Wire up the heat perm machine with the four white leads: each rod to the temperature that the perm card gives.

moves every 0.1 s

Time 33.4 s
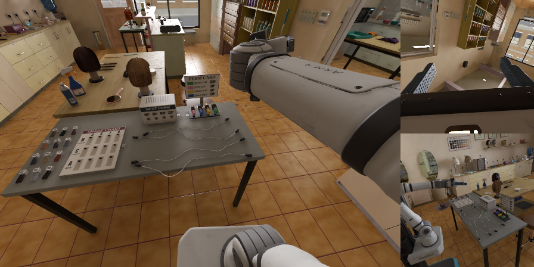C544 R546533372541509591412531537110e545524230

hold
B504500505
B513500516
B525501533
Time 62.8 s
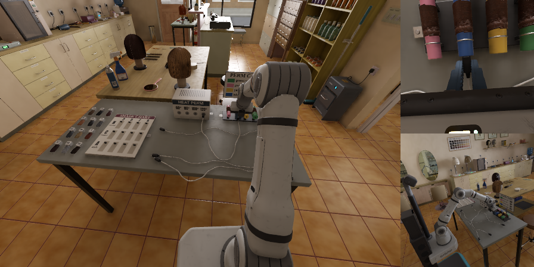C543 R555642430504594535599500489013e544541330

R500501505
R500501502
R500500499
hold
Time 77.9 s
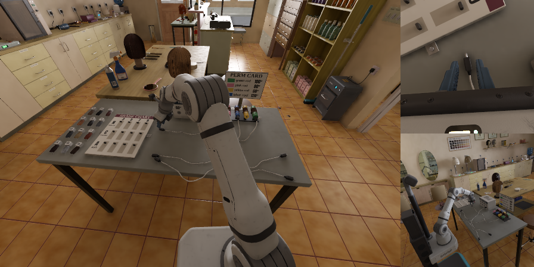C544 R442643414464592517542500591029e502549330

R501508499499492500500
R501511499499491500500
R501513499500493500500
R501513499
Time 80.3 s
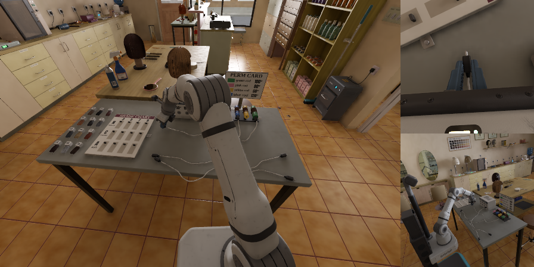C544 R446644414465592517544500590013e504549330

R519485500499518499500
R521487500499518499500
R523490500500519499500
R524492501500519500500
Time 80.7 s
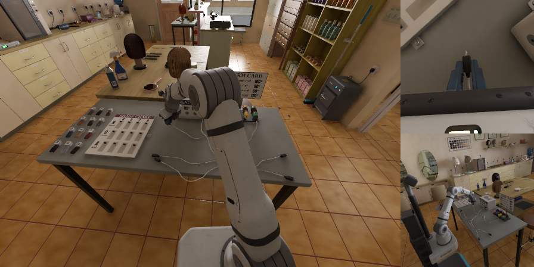C544 R455639414472593525567500574013e507543325

R524494500500518500500
R525495501500518500500
R525497501500519499500
R525497503500519500500
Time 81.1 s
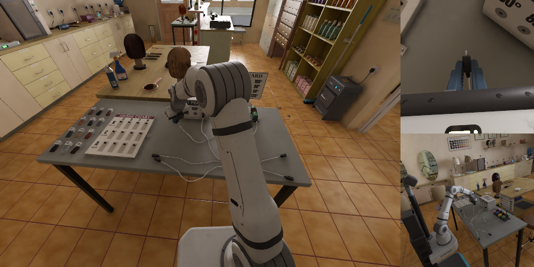C544 R465637415480593532585500553013e511539322

R525499503500519500500
R525500504500518500500
R524501506501518500500
R524502508501519500500
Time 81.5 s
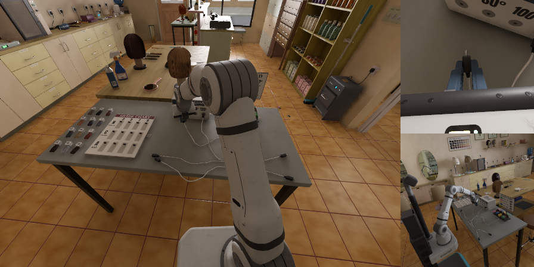C544 R476637416489593536596500528013e513537321

R523504509501519500500
R522505511501518500500
R519506515501517500500
R517507517501515500500
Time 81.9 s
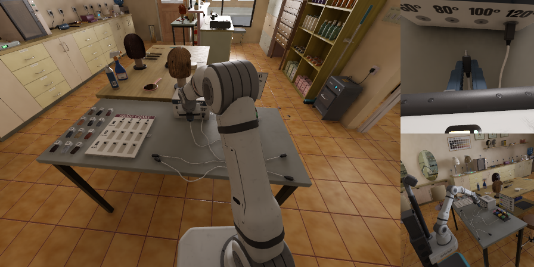C544 R485639422499592539600500501013e514539324

R513508517501511500500
R509506516501507500500
R505504511
R502502507
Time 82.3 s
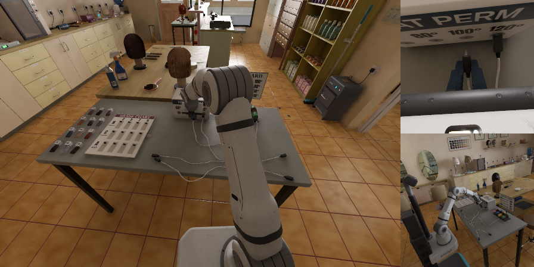C544 R489642428504592540599500490013e514543328

R501501503
hold
hold
hold
R500499503
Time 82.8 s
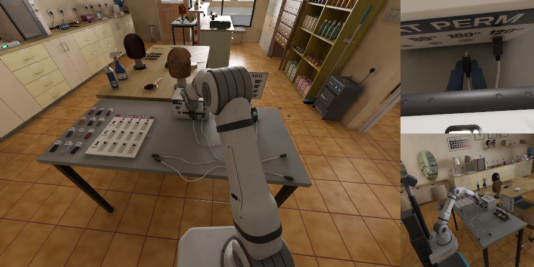C544 R490642429504592540599500490013e514544329

R501498505
R502498507
R502498508
R501499509
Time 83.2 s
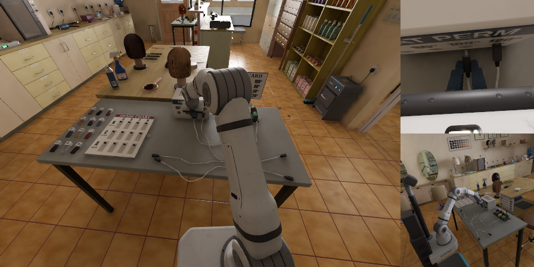C544 R490642431504592540599500490013e514545331

R501500508
R501500507
R501499508
R501499510
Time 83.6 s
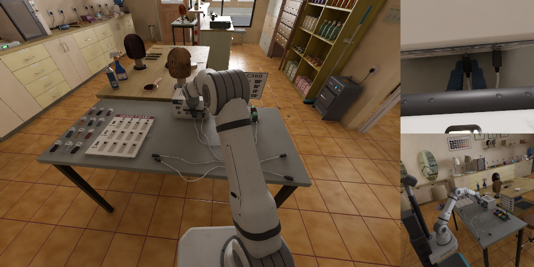C543 R490642434504592539599500490013e514547333

R501500512
R501500513
R501500511
R501500511502500500500
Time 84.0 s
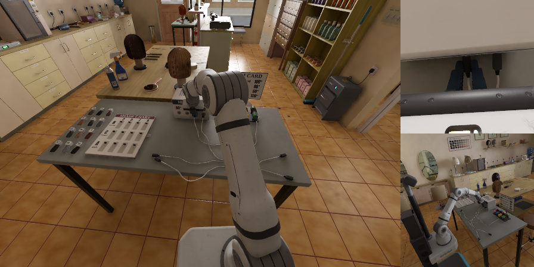C543 R491642436504593538599500489013e514548335

hold
hold
R501500508
R501500505
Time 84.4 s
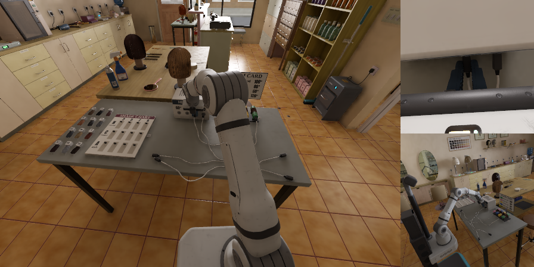C543 R491642436504593537599500489013e514548335

R500500502
R500500500
R500500499
hold
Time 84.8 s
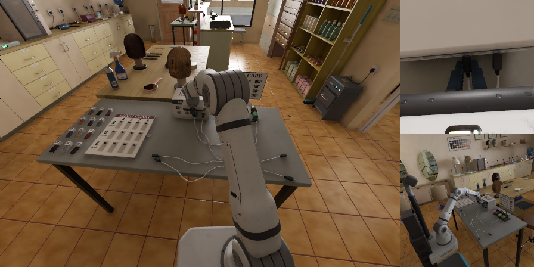C544 R491642435504592539599500490013e514547333

hold
R500499499500500500516
hold
hold
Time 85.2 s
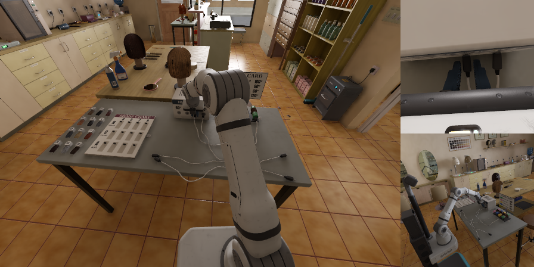C544 R491642435504592539599500490021e514547333

hold
hold
R500500500
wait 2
R500497498
R499493495
